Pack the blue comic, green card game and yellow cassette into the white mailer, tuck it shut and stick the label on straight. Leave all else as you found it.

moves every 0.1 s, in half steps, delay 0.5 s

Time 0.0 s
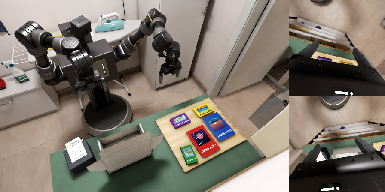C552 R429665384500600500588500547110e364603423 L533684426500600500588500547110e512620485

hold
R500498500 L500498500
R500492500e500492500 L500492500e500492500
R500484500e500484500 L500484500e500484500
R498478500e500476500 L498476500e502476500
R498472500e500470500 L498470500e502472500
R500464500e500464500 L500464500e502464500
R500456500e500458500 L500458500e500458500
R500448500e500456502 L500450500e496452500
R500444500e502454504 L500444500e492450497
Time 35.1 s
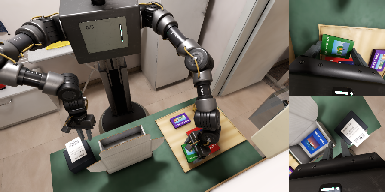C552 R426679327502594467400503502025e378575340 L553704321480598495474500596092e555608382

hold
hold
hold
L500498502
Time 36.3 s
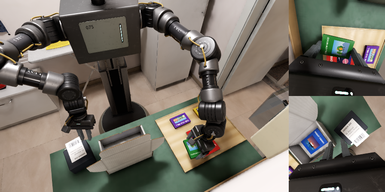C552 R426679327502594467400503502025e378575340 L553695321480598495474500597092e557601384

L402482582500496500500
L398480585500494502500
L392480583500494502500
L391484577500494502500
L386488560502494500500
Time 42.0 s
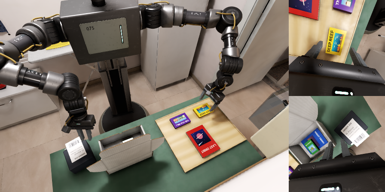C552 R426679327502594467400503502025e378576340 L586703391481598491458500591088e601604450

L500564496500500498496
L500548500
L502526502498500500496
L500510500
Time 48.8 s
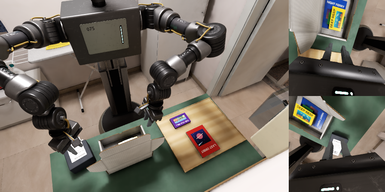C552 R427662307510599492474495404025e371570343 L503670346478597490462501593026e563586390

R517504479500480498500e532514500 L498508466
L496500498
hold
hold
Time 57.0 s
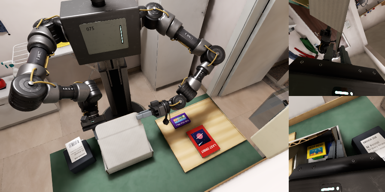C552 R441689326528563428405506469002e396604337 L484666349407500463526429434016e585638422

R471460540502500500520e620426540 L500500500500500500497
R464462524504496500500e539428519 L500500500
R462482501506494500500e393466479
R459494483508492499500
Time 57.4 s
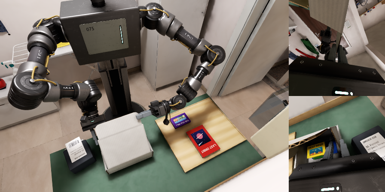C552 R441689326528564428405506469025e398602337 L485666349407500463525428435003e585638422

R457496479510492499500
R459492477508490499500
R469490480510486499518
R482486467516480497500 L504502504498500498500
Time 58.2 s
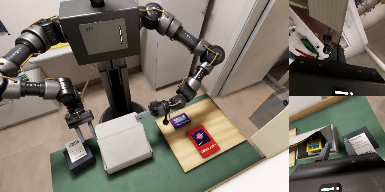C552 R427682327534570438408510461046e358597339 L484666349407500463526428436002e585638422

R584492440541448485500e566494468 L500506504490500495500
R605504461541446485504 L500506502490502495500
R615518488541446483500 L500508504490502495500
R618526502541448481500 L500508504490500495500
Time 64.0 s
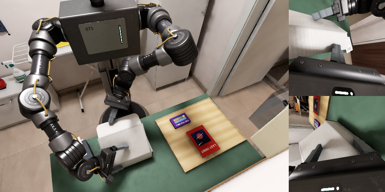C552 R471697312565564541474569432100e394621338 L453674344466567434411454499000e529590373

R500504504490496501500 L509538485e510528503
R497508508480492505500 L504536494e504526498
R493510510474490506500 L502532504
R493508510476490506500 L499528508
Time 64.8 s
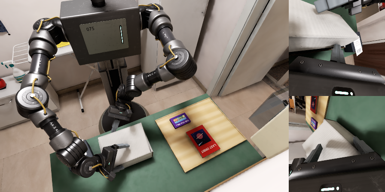C552 R471698313562569537476562425100e392619338 L454692341466567434411454500000e532607373

R496514506477500508500e492486499 L490492527
R496514504480500507500e496486500 L490492527
R496508502486500505500e496492500 L493492520
R498506502
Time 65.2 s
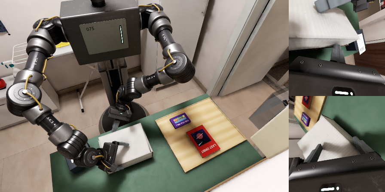C552 R470699314558578525477545413100e388613336 L453696344466567434411454499000e532612373

hold
hold
L523476488
L544456473
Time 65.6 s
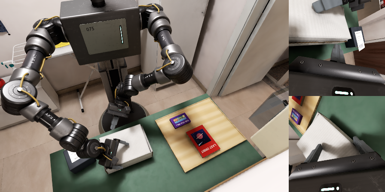C552 R469701315555583513476531408101e386609336 L451695349466567434411454499000e529612372

L549468453
L536504448e543496513
L519534461
R498498500 L505546482e517550509
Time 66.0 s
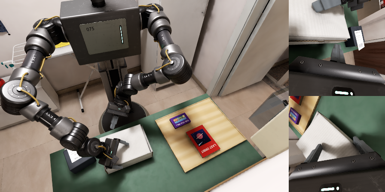C552 R469701315554583512475530408100e386609336 L451695349466567434411454499000e529612372

R501470492 L500546498e517560511
R501436484500502500490 L502536500e515554513
R479428483502520500500 L502528500
R445442486506542500478 L502524500
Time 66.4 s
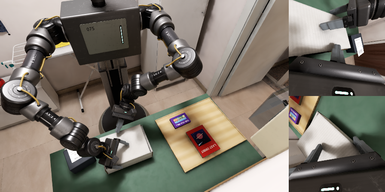C552 R469701315554583512475530408100e386609336 L460692339466567434411454499000e539608375

R416464492508558499500 L500516500
R404476497510564495482
R402484501511566493500
R401488505513568491488e384500530
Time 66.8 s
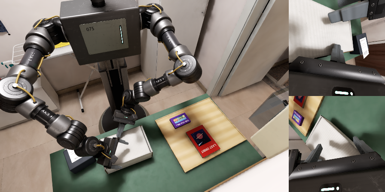C552 R468692313554583510471530409099e383602336 L460700339466567434411454499000e542619377

R405492514511566487500
R406498522511564483488
R410508532511564481500
R413512540512564477492
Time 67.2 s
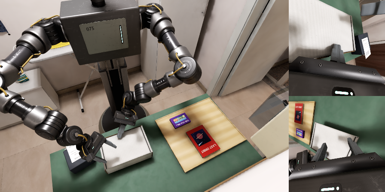C552 R450686312557582491437536432067e359600339 L460701339466567434411454499000e542620378

R421516547510562475500
R422522553510560471500
R428524555510558469500e419556575
R428526557510558465500e424558581
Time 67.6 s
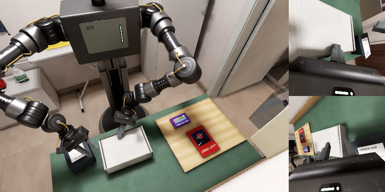C552 R433685315557578473419547465043e341602345 L460701339466567434411454499000e542620378

R430524557509556462500e432560586
R428524557507554460500
R426524557507554458500
R428524553505550458500
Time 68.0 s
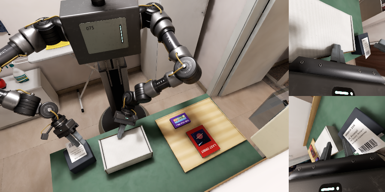C552 R415689327554569452425566509035e317614362 L460701339466567433411454499000e542620378

R454516533500532474500
R481508511
hold
hold
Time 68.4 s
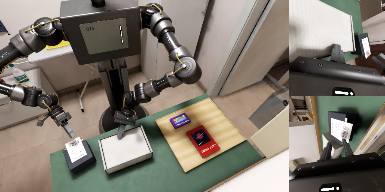C552 R402693337550560437451579536035e307624374 L460701339466567434411454499000e542620378

hold
hold
hold
R502500498
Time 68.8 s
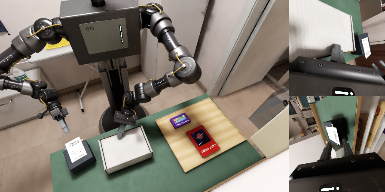C552 R393695344546553429471585544035e304633384 L460701339466567433411454499000e542620378

hold
hold
R500500498
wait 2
R509520487494500494500 L498478502
R516536473487500489500 L498452502
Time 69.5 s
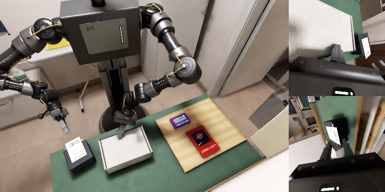C552 R394695343546553429471585544035e304634384 L460701339466567433411454499000e542620378

R520536467485500489500 L498456498
R518524469488502493500 L500480500
R520514473494502496500
R518508475498500498465
R513502481 L500500500
R507500488
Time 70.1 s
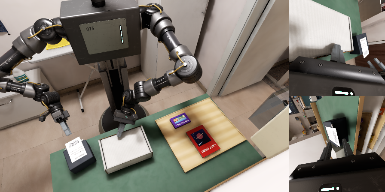C552 R396699340548548427474588540035e307638383 L460697339466567434411454499000e542617377

L498500500
hold
R500500500
hold
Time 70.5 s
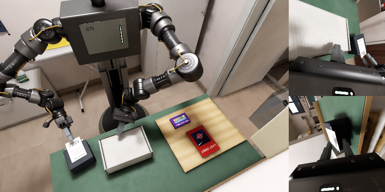C552 R400703334550542424478591535035e311643380 L460694339466567434411454499000e542615377

hold
hold
hold
hold
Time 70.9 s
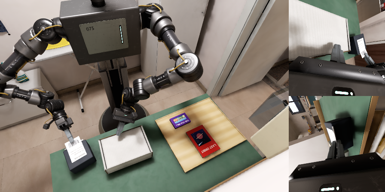C552 R400701333550541424478591534002e312643380 L460694339466567434411454499000e542615377

hold
hold
L500502494
hold
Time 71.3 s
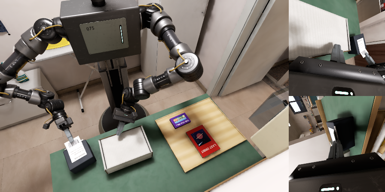C552 R401701333551539423479592533000e312643380 L460694339466567434411454499000e542615377

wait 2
R500500502e499486490 L535498480522502507500e535466510
R500482500 L571494463545504513500
R502460496 L593488452557504516500
R505440492 L593488462557502516500
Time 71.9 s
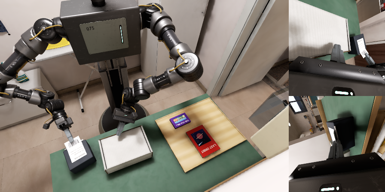C552 R401701333551539423479592533000e312643380 L460694339466567434411454499000e542615377

R504424494 L593486464557502514500
R504420494 L587486466555502510500
R502446494 L554490478538500507500
R500480496 L519496491
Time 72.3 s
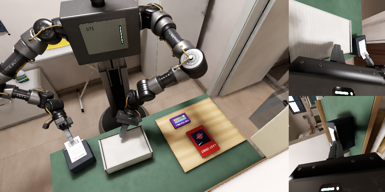C552 R401700333550541424478591535000e311642379 L466694335462574444413451494000e548609379

L500500502
hold
hold
hold
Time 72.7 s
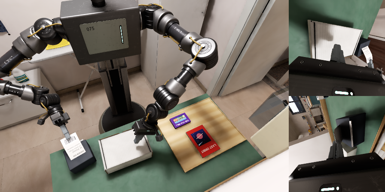C552 R402685331550542424477591536000e308634379 L485692327454586477418449475000e556602383

L500502500
L500502502
hold
hold
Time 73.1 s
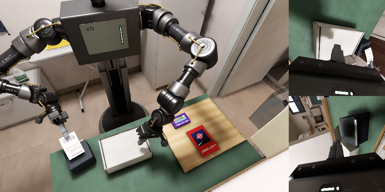C552 R402683331550542424477591536000e307632379 L488691326453586483419450471000e555601383

hold
hold
R552498500500506500500
R602496499498510500500e608616441
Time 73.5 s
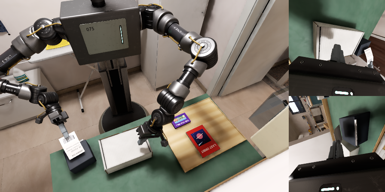C552 R402683331550542424477591536000e307632379 L488691326453586483419450471000e555601383

R634498503500512500500e655668454
R636500503500512500500e678700512
R626500505502514500500e695712573
R616500504500514500500e715692613
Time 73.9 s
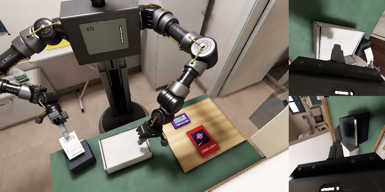C552 R404683331549542423478591536000e310635377 L488691327453586483419450471000e555601383

R614500506500514500500e730650632
R616502504500514502500e725600634
R620502502500516502500e718554631
R622502500500516500500e695518616
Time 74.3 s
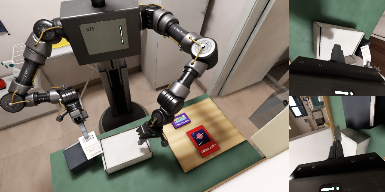C552 R432682331543542420481591537000e343672376 L488692326453586483419450471000e555602383

R588516504500510500500e621504584
R542536507e538506561
R503548510e481512541 L469508482505500490500
R491546515 L433520459510500477500
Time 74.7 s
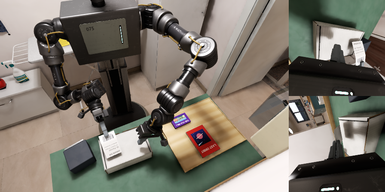C552 R452682332537543417483591539000e377692396 L488691327453586483419450471000e555601383

R489542517 L421530453510500473500
R489542515 L442536466507500478500
R495540514 L473538484505498488500
R503536512 L496536496
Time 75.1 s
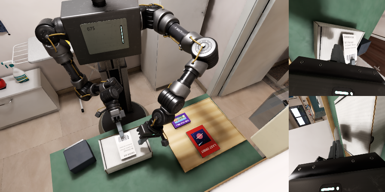C552 R467687333531543415485590540000e403695414 L488691327453587483419450471000e555602383

R503522508 L504526500
R502510504500500500500
R498502502
hold
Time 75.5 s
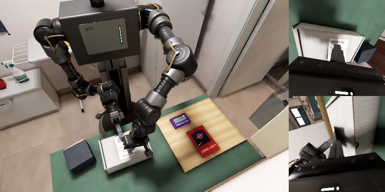C552 R465697336532543415486590540000e394697419 L474699318468594489412466468000e530604372

hold
R500496502500500500513
R498492506
R488486527
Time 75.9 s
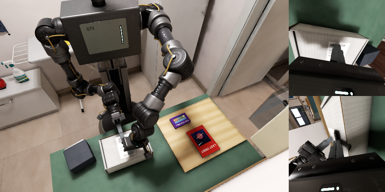C552 R465699337531542415486591540000e393697420 L475702319468594489412466467000e529606372

R477486551 L500504498
R464496562
R458508553
R455524539
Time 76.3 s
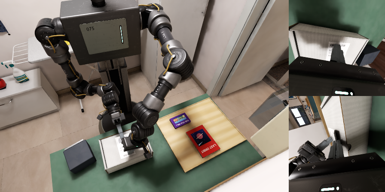C552 R465699337531542415486591540004e393697420 L475702319468594489412466467000e529606372

R456536523e435502512
R462548503
R471554486
R490540471
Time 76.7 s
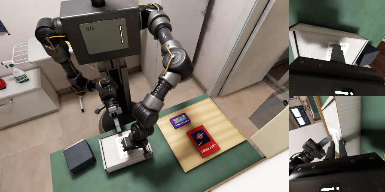C552 R460698347532542415486591540013e390698427 L475701319468594489412466468000e529606372

R504520468 L500504504
R508506476 L495504520e506492498
L487504539
L482506555
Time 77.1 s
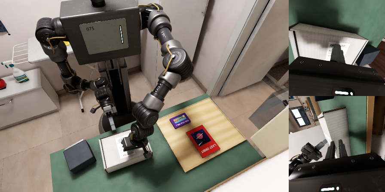C552 R451707350531542415486591540013e375698430 L475701319468594489412466468000e529606372

L480506555
L478506553
L480506553
L480506555502502500500
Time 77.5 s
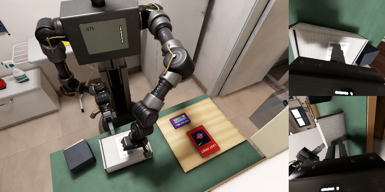C552 R452710345531542415486591540013e374698426 L474701320468594488412466468000e530605372

L480506553
L480506553
L481506549
L488506533
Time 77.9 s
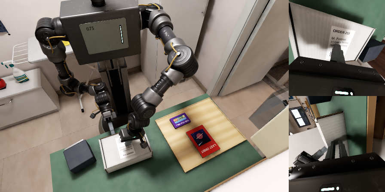C552 R451710345531542415486591540013e374698426 L471702330468594488412466467000e533604373

hold
hold
L498504504
hold
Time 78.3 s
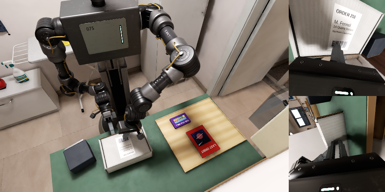C552 R451710345531542415486591540013e374698426 L467702341468594487412466468000e536604374

R495494510500500500503 L498492504
R486486531 L500470500e500472502
R465472538500500500517 L518442497500500500527e516448507
R444456522 L548422503500500500500
R430446501500500500512 L577422511500500500537
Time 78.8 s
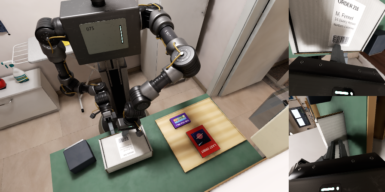C552 R451710345531542415486591540013e374698426 L466702343468594488412466468000e536604374

R427446487 L599438513
R427450477500500500505e445490476 L611456518502500500519
R428456467e440486462 L611466522
R426458461500500500504e431480451 L613466524500500500506
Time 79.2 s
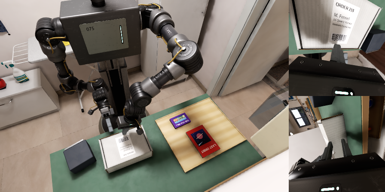C552 R447706350532542415486591540030e372698430 L468695343468594488411466468003e537599374

R427460459e424472445 L609466523500500500500
R442468466e435472451 L587474518
R469482480e466482474 L545488509
Re492496493 L512498503
